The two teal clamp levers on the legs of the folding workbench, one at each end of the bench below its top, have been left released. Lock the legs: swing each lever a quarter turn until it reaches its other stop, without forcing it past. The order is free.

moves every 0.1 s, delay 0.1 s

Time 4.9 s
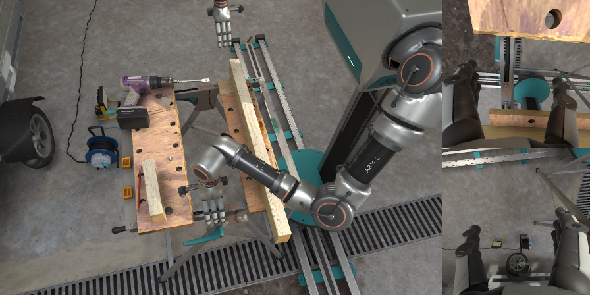C557 R497750563500600500518500402126t500425645i523574647m500574647r477574647e570661587 L488754363500600500482500598126t500576645i523426647m500426647r477426647e569701334

hold
R497497498498501500500 L501496497502499501500
R493493494494503501500 L502491492506497503500
R489489491490505501500 L504488484510495505500
R486485489488506501500 L507488477514494507500
R484482488487507501500 L508488474515494508500
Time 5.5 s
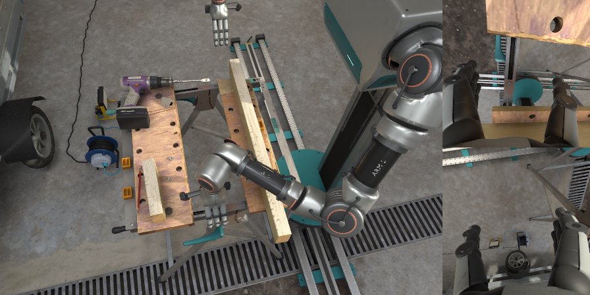C557 R493747560499599489513489401126t500425645i523574647m500574647r477574647e570662587 L489750358494599511476488596126t500576645i523426647m500426647r477426647e573700330

R485482488486508501500 L507489472515493508500
R484483489486508502500 L507491472515493507500
R484484488486507502500 L508493471515493507500
R484483488486507501500 L508493471515493508500
R484483487486507501500 L508494471515493508500
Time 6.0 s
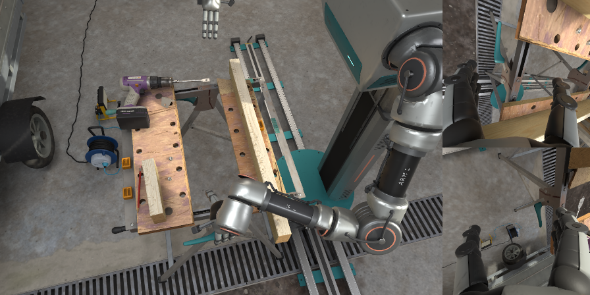C557 R484736553492593464500463407126t500425645i523574647m500574647r477574647e569667585 L493745343477590537468457584126t500576645i523426647m500426647r477426647e591699320

R484484487486507502500 L508495471515494508500
R484485487486507502500 L508495471515494508500
R483485487486507501500 L508496471515493507500
R483486487486508501500 L508498471515493507500
R483486487486508501500 L508499471515493508500
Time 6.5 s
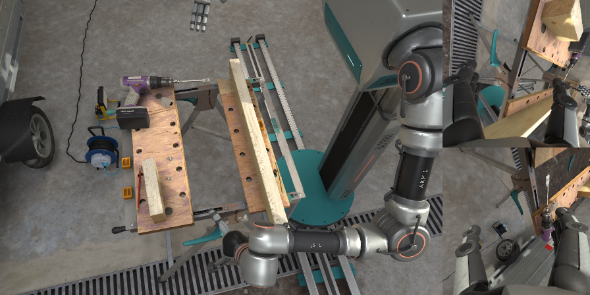C557 R474727546484580442489440421126t500425645i523574647m500574647r477574647e567673581 L497741327459571557467430563126t500576645i523426647m500426647r477426647e604697316

R483487485486507502500 L508499471515493508500
R482488485486507502500e494519484 L508500472515493507500
R481490485486508502500 L508501472514493507500
R483493486487507501500 L507503475513494507500
R486496488490505501500 L506503480511495506500
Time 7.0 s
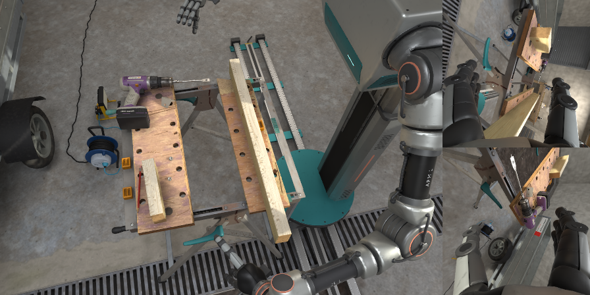C557 R464720537472561426481421442126t500425645i523574647m500574647r477574647e563683573 L501741311442546567472411536126t500576645i523426647m500426647r477426647e607698316

R491499492494503501500 L503502487507497503500
R496500497 L501501495502499501500
R499500500499501500500
hold
hold
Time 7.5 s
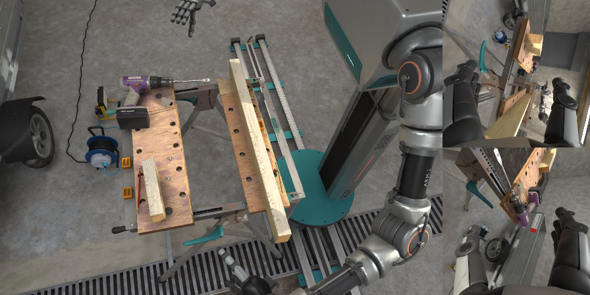C557 R460719534468554422479416450126t500425645i523574647m500574647r477574647e561686569 L502741307437537568475407527126t500576645i523426647m500426647r477426647e605698317

R501502500 L500502500
R500505500e501505500 L500505500e501504498
R500509500e500510500 L500509500e502509498
R500513500e500514500 L500513500e501514499
R500517500e500517500 L500516500e501518500
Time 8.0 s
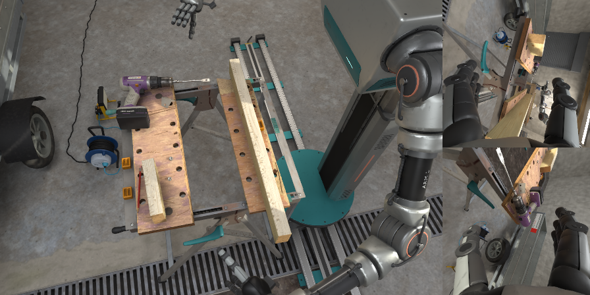C557 R461722534468554422479416450126t500425645i523574647m500574647r477574647e561689569 L502744307437538568475407528126t500576645i523426647m500426647r477426647e606700316

R500521500e500520500 L500520500e500520500
R500524500e500521499 L500524500e498521501
R500524500e500521499 L500525500e498521501
R500523500e500521499 L500523500e499521501
R500521500e500520500 L500520500e500520500
